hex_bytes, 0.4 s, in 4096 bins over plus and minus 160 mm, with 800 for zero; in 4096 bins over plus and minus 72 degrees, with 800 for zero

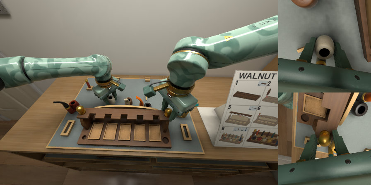R 107 322 199, 0 100 0, -44 0 90, 35. L -145 418 330, 0 100 0, -62 0 -78, 40. Base. Camera 454, 0 73 68, 100 0 0

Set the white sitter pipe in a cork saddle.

80C8007BB800800800A318047FD7BC800800800BCE800800800
